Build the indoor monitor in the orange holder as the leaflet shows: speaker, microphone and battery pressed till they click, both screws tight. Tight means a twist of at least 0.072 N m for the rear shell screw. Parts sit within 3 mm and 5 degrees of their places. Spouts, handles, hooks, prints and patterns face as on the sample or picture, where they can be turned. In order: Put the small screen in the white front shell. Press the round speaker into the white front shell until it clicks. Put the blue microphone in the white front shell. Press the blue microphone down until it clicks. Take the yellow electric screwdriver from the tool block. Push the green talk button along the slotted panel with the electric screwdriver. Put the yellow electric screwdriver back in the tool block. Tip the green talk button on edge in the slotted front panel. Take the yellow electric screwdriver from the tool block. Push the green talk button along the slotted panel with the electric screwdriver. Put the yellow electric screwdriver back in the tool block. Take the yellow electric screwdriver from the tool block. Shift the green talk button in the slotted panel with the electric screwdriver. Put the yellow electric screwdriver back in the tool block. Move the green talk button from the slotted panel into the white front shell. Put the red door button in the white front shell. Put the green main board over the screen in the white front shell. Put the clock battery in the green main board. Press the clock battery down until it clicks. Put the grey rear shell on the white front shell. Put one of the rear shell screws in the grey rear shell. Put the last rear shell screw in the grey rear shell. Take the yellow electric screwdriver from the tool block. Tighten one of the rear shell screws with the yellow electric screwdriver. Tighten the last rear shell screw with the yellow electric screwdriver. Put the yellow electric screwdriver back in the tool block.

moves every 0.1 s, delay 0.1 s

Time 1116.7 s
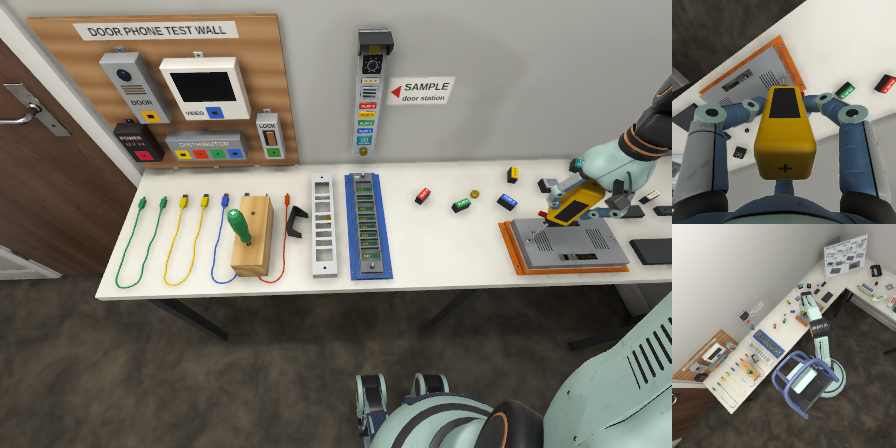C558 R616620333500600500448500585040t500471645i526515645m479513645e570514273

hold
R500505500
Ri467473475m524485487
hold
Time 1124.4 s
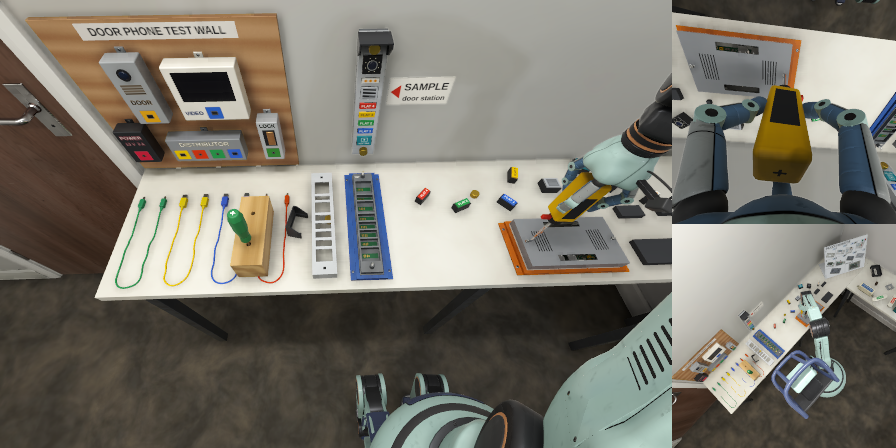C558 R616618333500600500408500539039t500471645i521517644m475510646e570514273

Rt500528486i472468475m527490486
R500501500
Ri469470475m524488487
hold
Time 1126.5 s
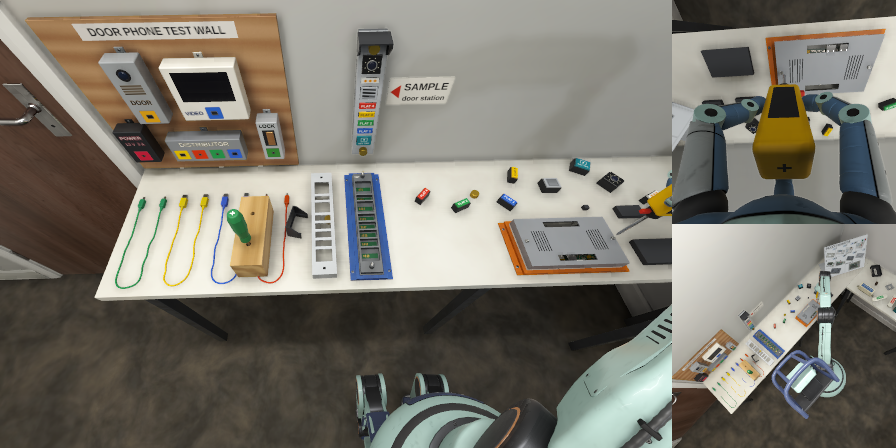C558 R668616335500600501416499554039t500471645i527514645m479512645e601535282

hold
hold
hold
hold
hold
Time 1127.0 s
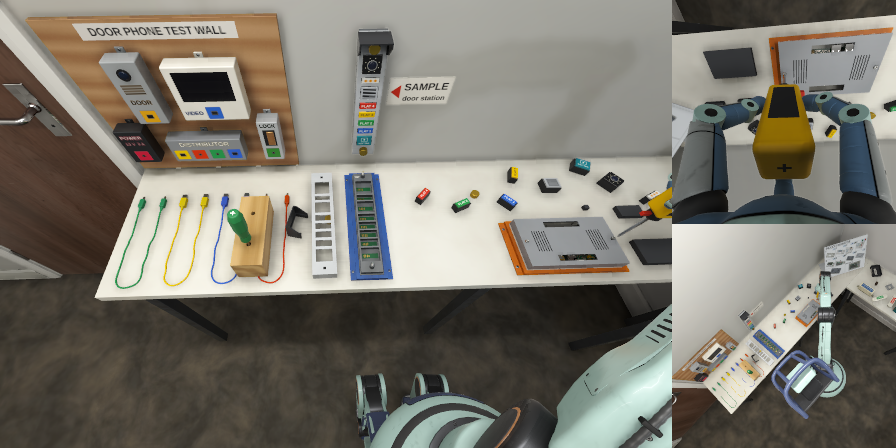C558 R668617335500600501416500554039t500471645i527514645m479512645e601535283

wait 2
R500503501t501529486m519488490
R499506501
R499507501
R499506500
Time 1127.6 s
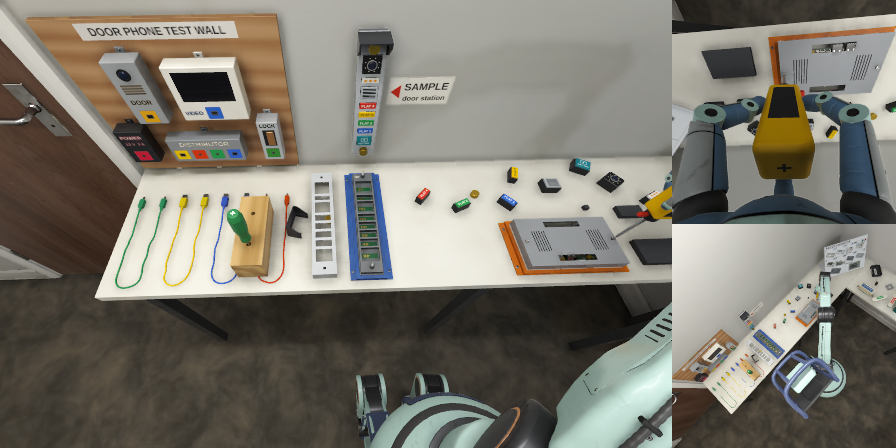C558 R668619335501600501416500554039t500471645i527514645m479512645e601536283

R500506500
R500506500
hold
R500506500
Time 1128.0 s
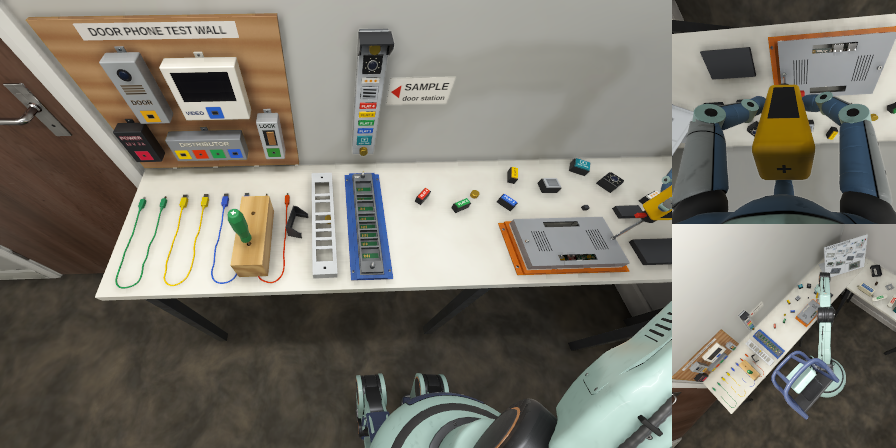C558 R668620336501600501416500554039t500471645i527514645m479512645e601536283

hold
hold
hold
Rt501529485m518489490
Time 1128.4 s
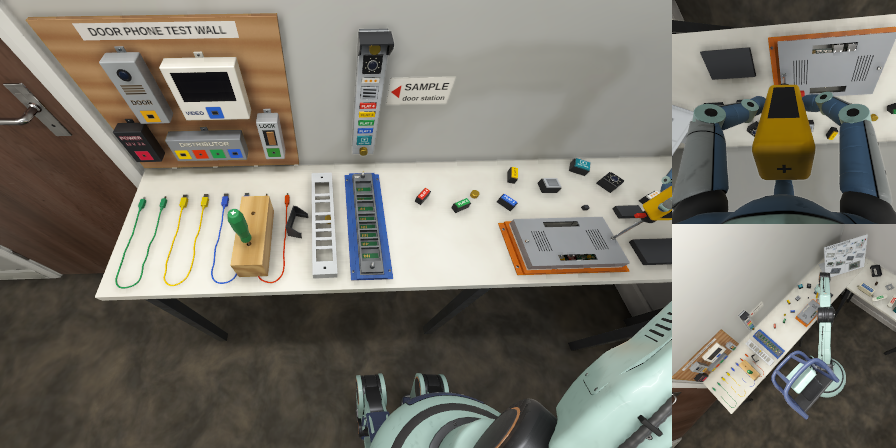C558 R668620335501600501416500554039t500471645i527514645m479512645e601536283

hold
hold
hold
Rt501529485m517489491
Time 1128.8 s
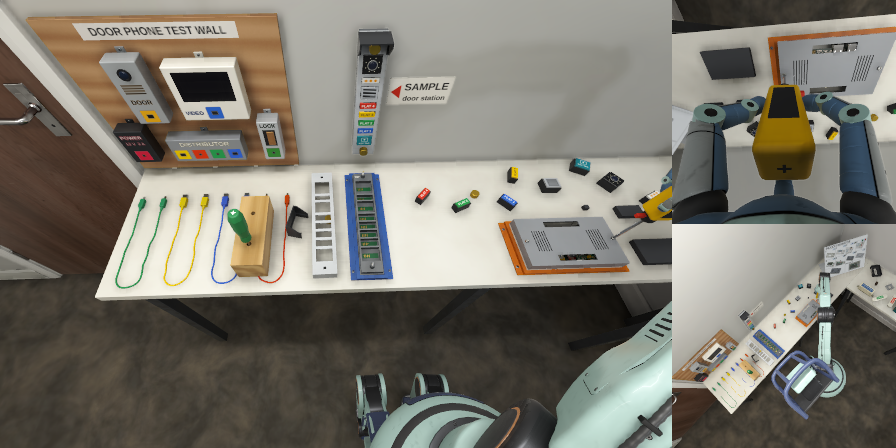C558 R668620335501600501416500554039t500471645i527514645m479512645e601536283

Rt501529485
Rt501529485
Rt501529485
Rt501529486
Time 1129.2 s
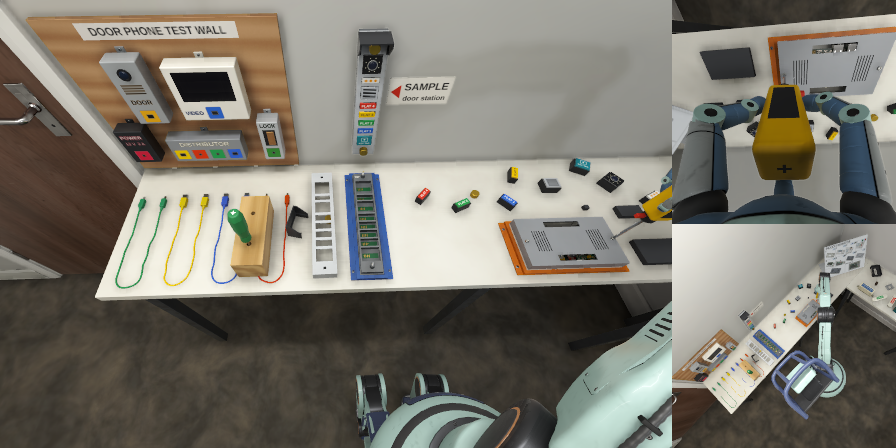C558 R668620335501600501416500554039t500471645i527514645m479512645e601536283

Rt501529486
Rt501529486
Rt501529486
Rt501529486
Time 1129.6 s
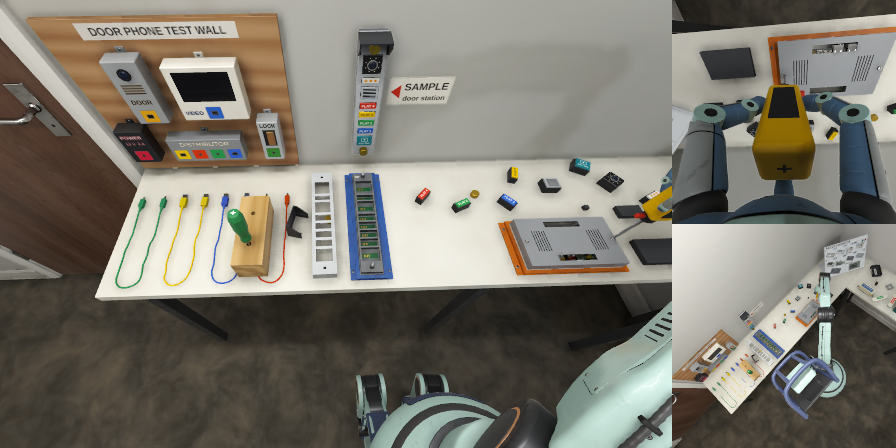C558 R668620335501600501416500554039t500471645i527514645m479512645e601536283

Rt501529486
Rt501529486
Rt501529486
Rt501529486
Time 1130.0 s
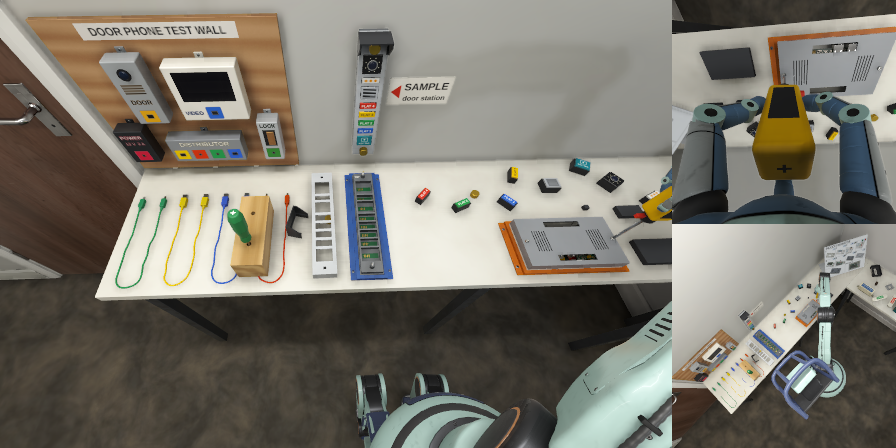C558 R668620335501600501416500554039t500471645i527514645m479512645e601536283

Rt501529486m516489492
Rt501529486
Rt501529486
Rt501529486
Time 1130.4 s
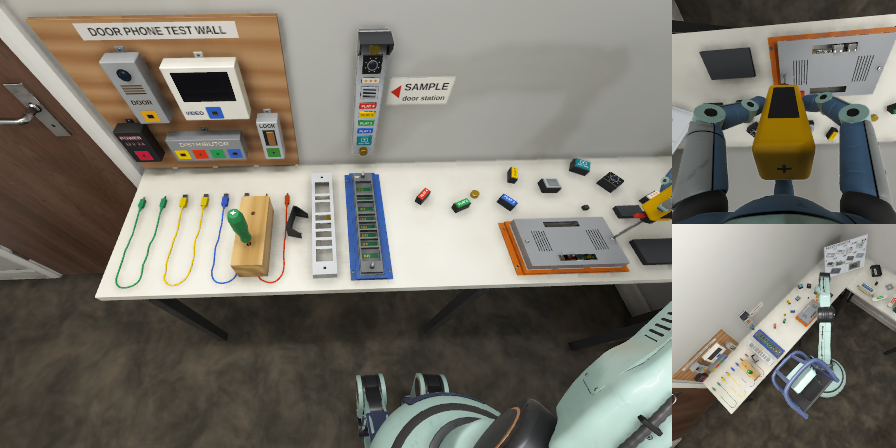C558 R668620335501600501416500554039t500471645i527514645m479512645e601536283

R500505500t501529486
Rt501529486
Rt501529486
Rt501529486
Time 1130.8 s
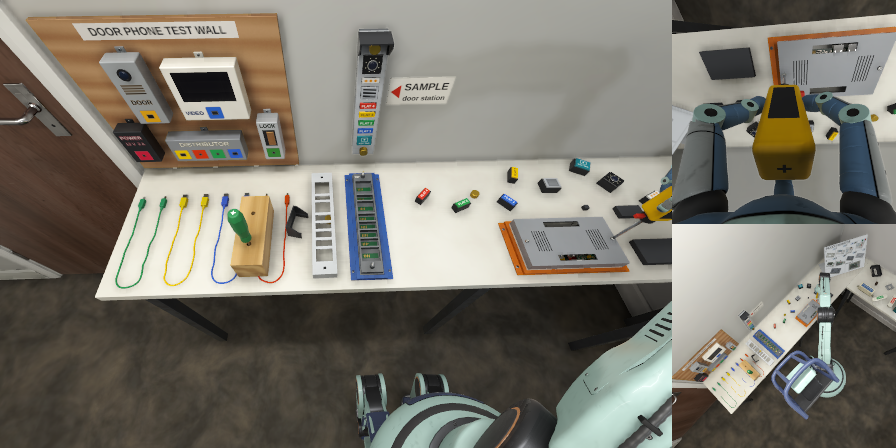C558 R668621335501600501416500554039t500471645i527514645m479512645e601536283

Rt501529486
Rt501529486
Rt501529486
Rt501529486
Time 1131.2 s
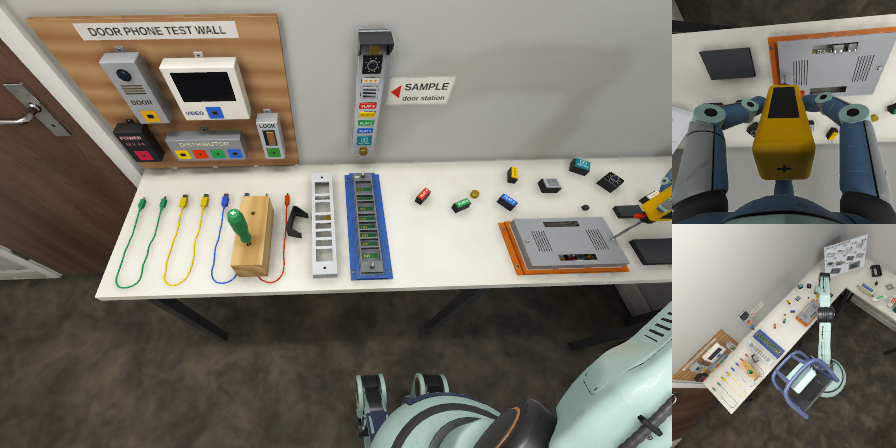C558 R668621335501600501416500554039t500471645i527514645m479512645e601536283

R501505501t501529486
Rt501529486
R500505500t501529486
Rt501529486i469471476
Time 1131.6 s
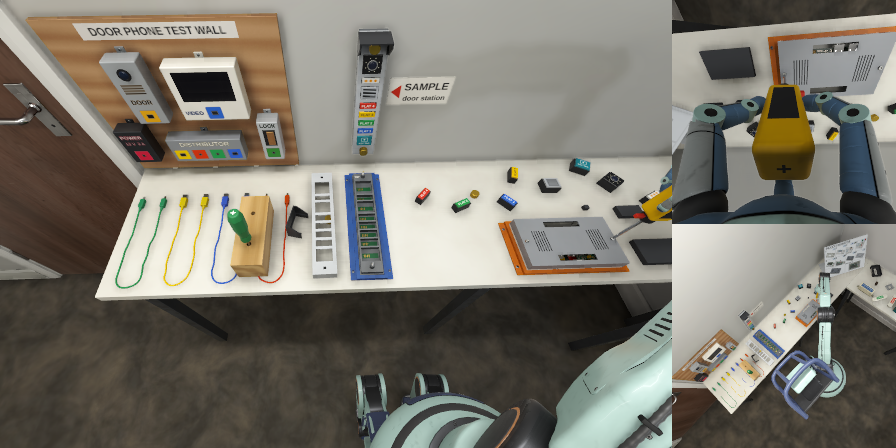C558 R668621335501600501416500554039t500471645i527514645m479512645e602536283

Rt501529486
Rt501529486m517490492
Rt501529486
Rt501529486
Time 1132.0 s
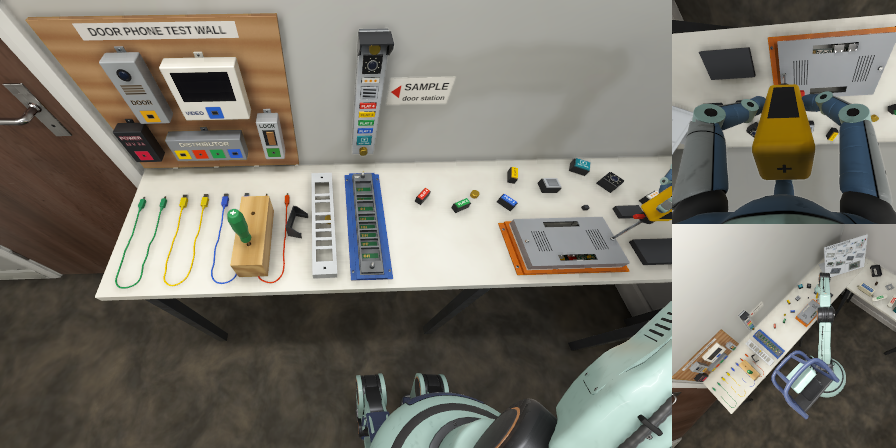C558 R668621335501600501416500554040t500471645i527514645m479512645e601536283

Rt501529486
Rt501529486m516488492
Rt501529486i467473476m514487492
Rt501529486i465474476
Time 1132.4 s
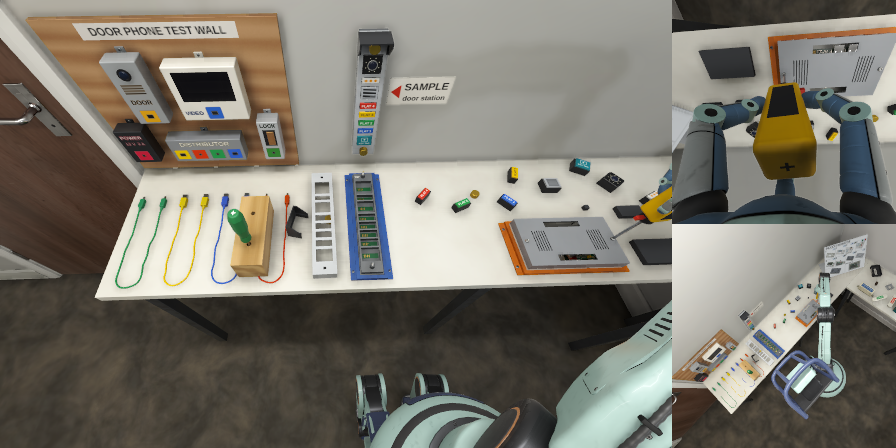C558 R668621336501600501415500553040t500471645i531511645m484514645e601536283

Rt501529486i463476476m510484492
Rt502529485i461478475m508482492
Rt502528486i458480475m506480493
Rt502528486i457481475m504479493
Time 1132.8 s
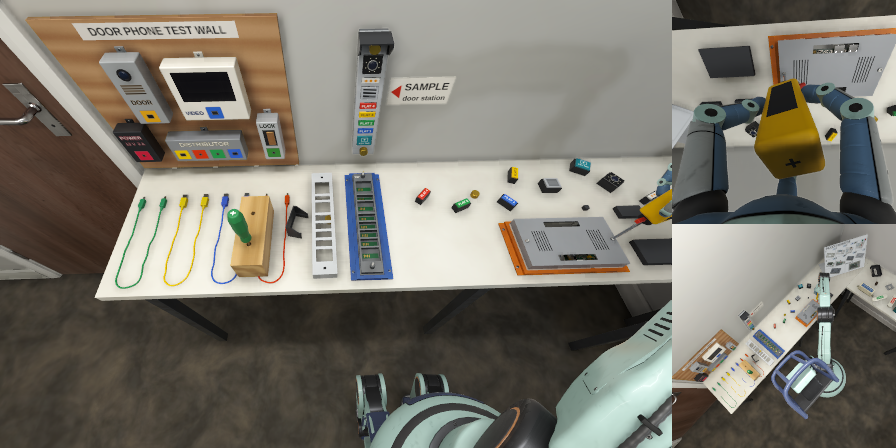C558 R668621336501600500415501552040t500472644i535508645m488516644e601536283

R501504499t502528486i457482475m504478492
Rt502528487i456482475m504477492
Rt502528487i456483475m504476492
Rt502528487m504475492
Rt502528487i455484475m504475491
Rt502528487m504474491
Rt502528487i455485475m504473491
Rt502528486m504473490
Rt502528487i454485474m504472490
Rt502528486i453486473
Rt502528487m504471489
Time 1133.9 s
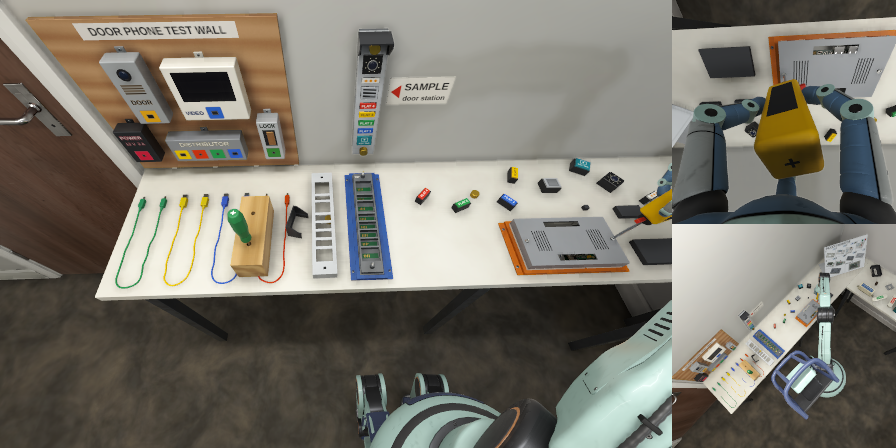C558 R668621336501600500414500552040t500472644i534509645m487515644e602536284

Rt502528487m504470489
Rt502528487i453486473
Rt502528487i453486472m505470488
R501504500500502501500t502528487i453486472
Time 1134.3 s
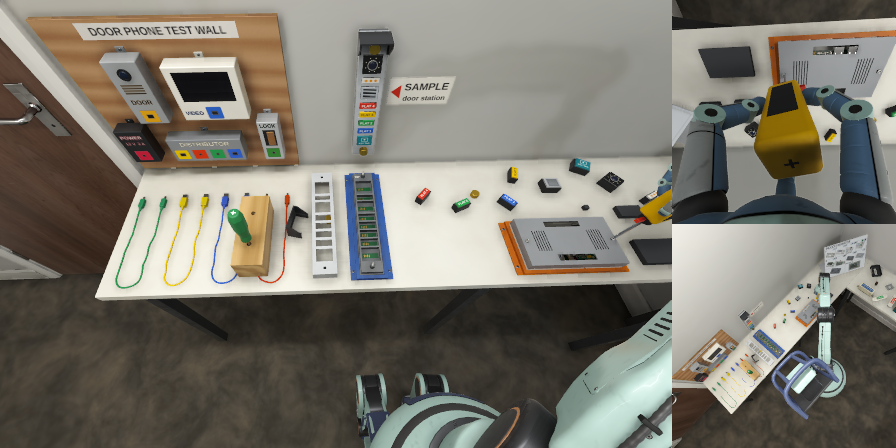C558 R668621336501600500414500552040t500471644i533510645m485514644e602536284

R501502500500498501500t502528487i453486472m506470488
R501501500500493500500t502528486m507470487
R501499500500489500500t502528487
R501498501500487500500t502528487m511472487
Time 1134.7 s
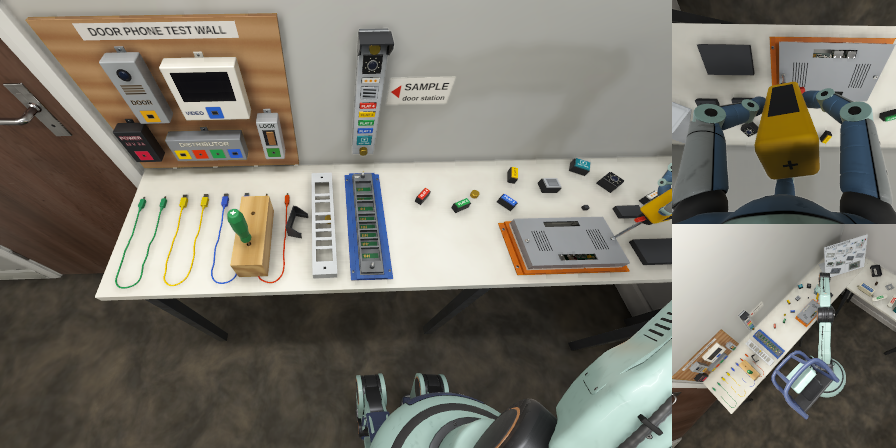C558 R668621335500600500409500542039t500471644i529513645m481512645e601536283

R501498501500486500500t502528487i458483473
R501499501500485500500t502528486i461481473m516475486
R501499500500485500500t502530485m519478486
R500499500500485500500t502531484i466477474m522481485
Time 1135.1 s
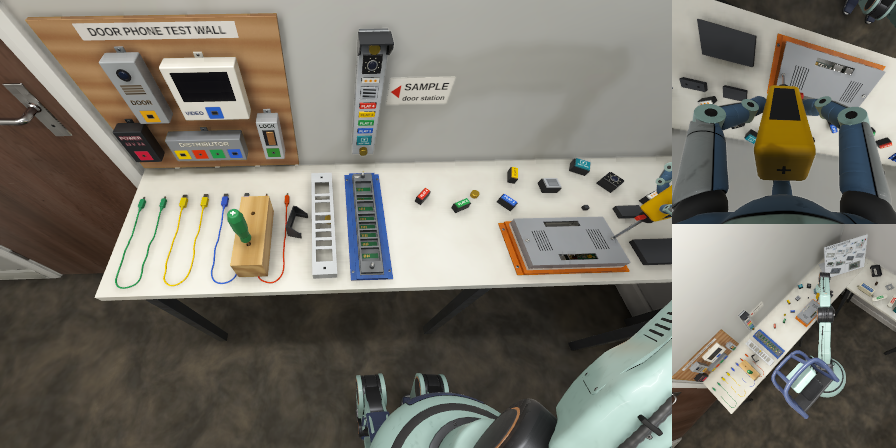C558 R668621335500600500402500519039t500471645i520518644m473506646e601536283

R500498500500484500500t502531484i469476475m524484486
R500497500500487500500t501531484i472474475m526487486
R500495500500492500500t501531483i475471476m529490486
R499494500500495500500t501531484i477469477m531492486
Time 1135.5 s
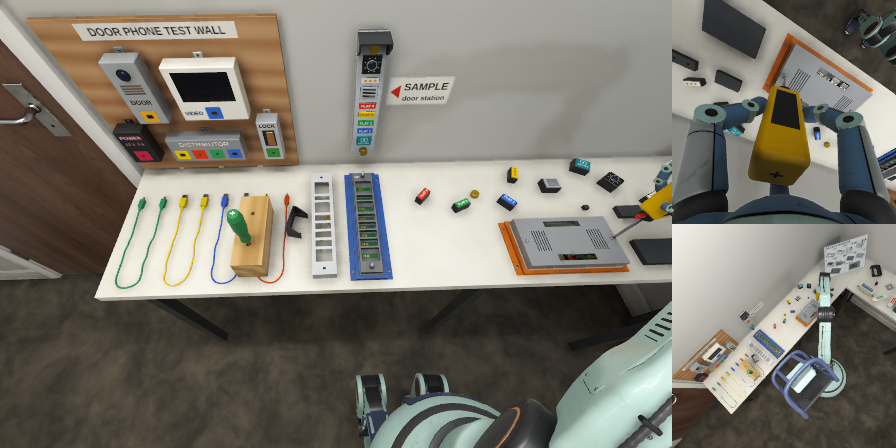C558 R668620335500600501400500498040t500472644i513521643m469502646e601536283

Rt501530484i478468477m532493486
Rt501530485i478467477m532494487
R500499499t501530485i478466476m532495486
hold
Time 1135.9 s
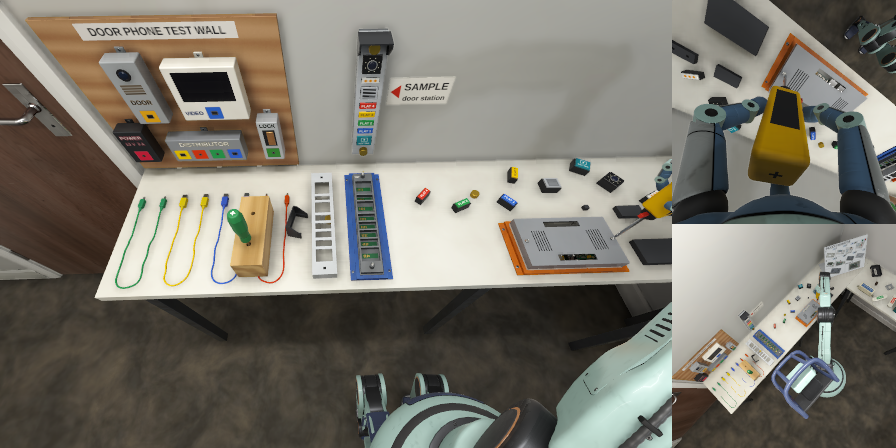C558 R668619335500600501400500494040t500471644i516520643m471505646e601536283

R500499500t501529485i478466477m531494486
hold
R500498500i476466476m529493487
R500493500
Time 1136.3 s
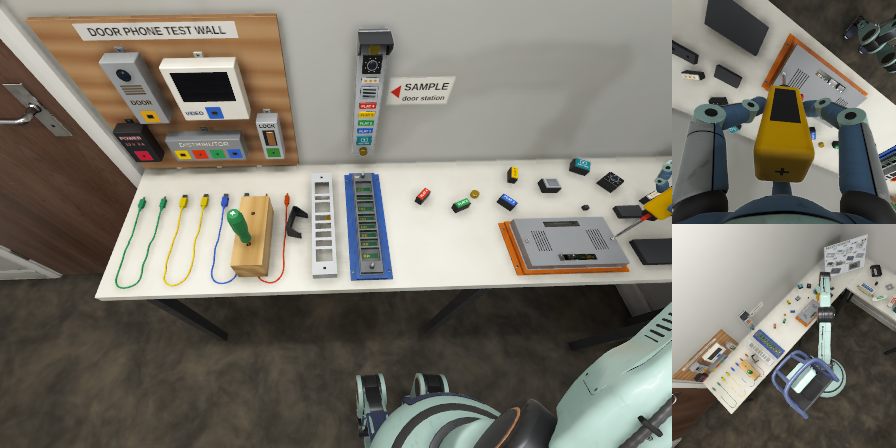C558 R668619335500600501400500494039t500471644i522517645m475509646e601536283

R499485500t501528486
R497475500t501528486m523490488
R489470500
R472475501500501500500
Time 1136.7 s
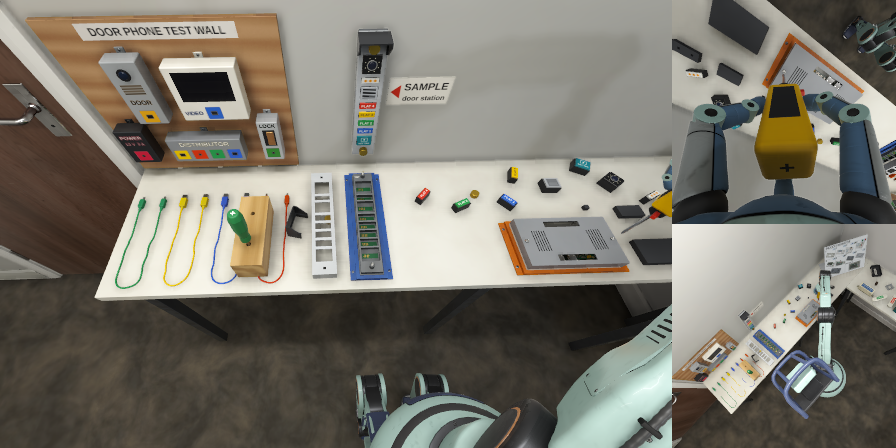C558 R667613335500600501400500494039t500471644i528514645m480512645e600534282

R456485503500502500500
R448492504500502500500
R446497503500502501500m520489489
R447500503500502501500
